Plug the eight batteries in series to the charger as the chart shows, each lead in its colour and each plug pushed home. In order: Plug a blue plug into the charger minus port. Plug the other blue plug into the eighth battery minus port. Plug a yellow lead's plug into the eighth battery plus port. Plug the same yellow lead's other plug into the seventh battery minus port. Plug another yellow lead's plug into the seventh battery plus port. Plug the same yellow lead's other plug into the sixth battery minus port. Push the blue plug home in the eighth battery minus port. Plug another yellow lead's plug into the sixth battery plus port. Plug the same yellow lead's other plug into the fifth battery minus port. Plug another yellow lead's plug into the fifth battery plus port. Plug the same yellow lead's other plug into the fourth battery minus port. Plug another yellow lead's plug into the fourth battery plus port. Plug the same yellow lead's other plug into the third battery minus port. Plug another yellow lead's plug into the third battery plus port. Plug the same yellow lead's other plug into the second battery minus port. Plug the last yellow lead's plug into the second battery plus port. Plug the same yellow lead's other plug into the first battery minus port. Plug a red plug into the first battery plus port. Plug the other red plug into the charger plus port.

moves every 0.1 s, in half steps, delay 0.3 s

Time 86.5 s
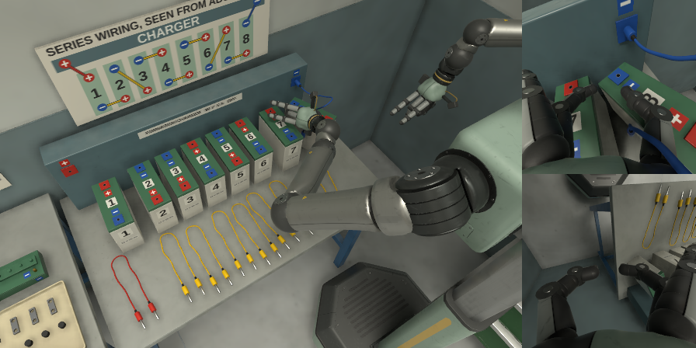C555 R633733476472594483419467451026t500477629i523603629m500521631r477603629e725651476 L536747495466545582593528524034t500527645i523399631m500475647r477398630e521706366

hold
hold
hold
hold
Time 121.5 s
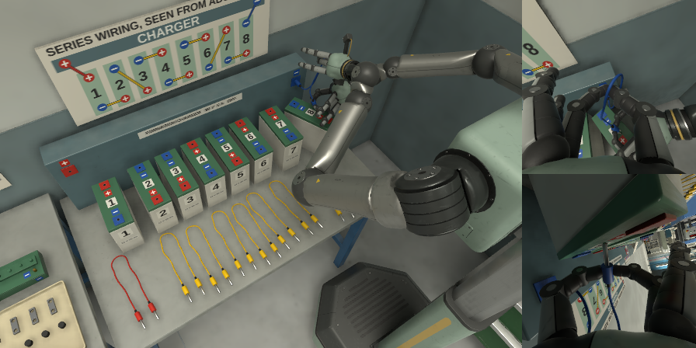C555 R550745498413540473519477405010t500483628i523589640m500511630r477588640e674679482 L556701507466544583593528523000t500506645i523423645m500495648r477423645e536707385

Ri500499500r500497501
hold
Ri500498501r500498500 Lm500536475
Ri500496502 Lt500488492i500493497m500524484r500493497
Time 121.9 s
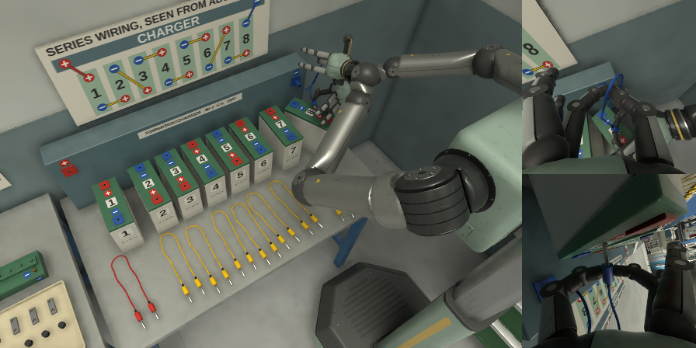C555 R550745498413540473519477405010t500483628i523586642m500511630r477581644e674679482 L556701507466544583593528523000t500506645i523423645m500495648r477423645e536707385

Lt500509499i500483491m500497496r500483491
Lt500523500i500481489m500477499r500485491
Ri500497501 Li500484489m500475500r500487491
Lt500520501i500489491r500490492
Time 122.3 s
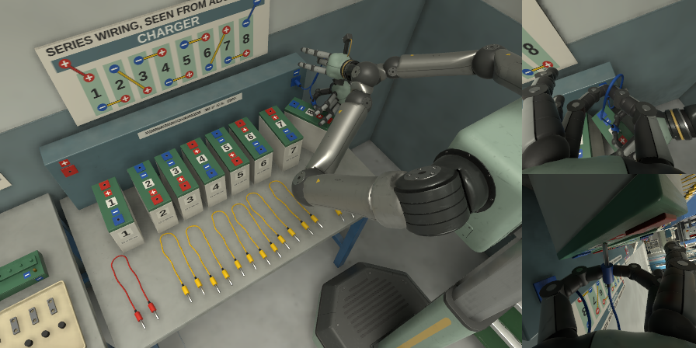C555 R550745498413540473519477405010t500483628i523583643m500511630r477578645e674679482 L556701507466544583593528523000t500506645i523419644m500495648r477419644e536707385

Li500493494r500490492
Ri500498501
hold
hold
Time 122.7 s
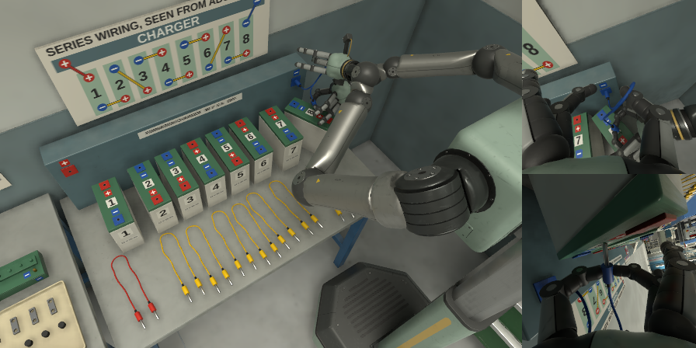C555 R550745498413540473519477405010t500483628i523579644m500511630r477578645e674679482 L556701507466544583593528523037t500527645i523400632m500472647r477403633e536707385

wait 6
L501498496
L508502483
L514506467
L521510457
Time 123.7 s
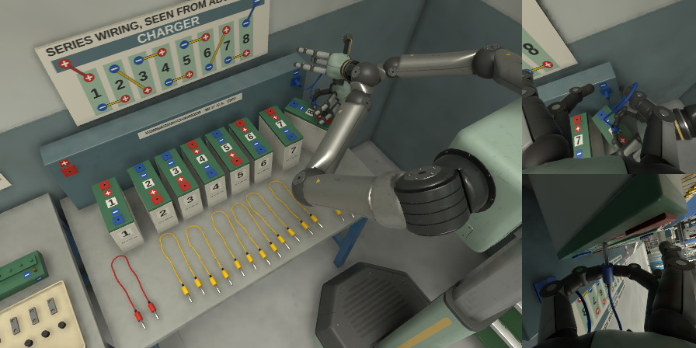C555 R550745498413540473519477405010t500483628i523578645m500511630r477578645e674679482 L556701507466544583593528523044t500532645i523398629m500470647r477398629e536707385

L522510455
L524510454
L522510455
L521510460
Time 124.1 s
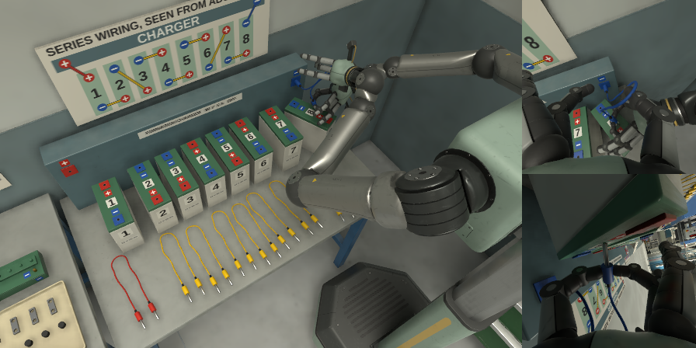C555 R550745498413540473519477405010t500483628i523578645m500511630r477578645e674679482 L559703500466544583593528523044t500532645i523398629m500470647r477398629e532705383

L517508467
L511504480
L505500491
L504500496
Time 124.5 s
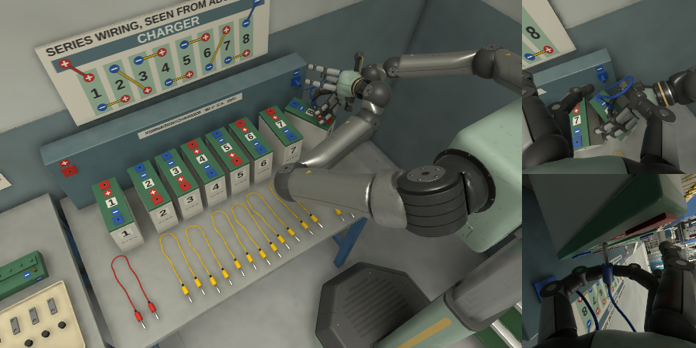C555 R550745498413540473519477405010t500483628i523578645m500511630r477578645e674679482 L563706491466544583593528523044t500532645i523398629m500470647r477398629e523697383

hold
hold
hold
hold
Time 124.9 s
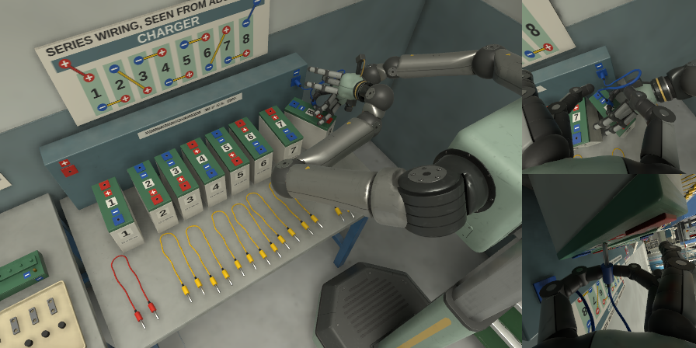C555 R550745498413540473519477405010t500483628i523578645m500511630r477578645e674679482 L564706490466545583593528523044t500532645i523398629m500470647r477398629e521694384

L503498497
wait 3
R501478496
R505462491501500501500e513480509
R516468474503500508500e534492504
R531486452503500517500e551514495
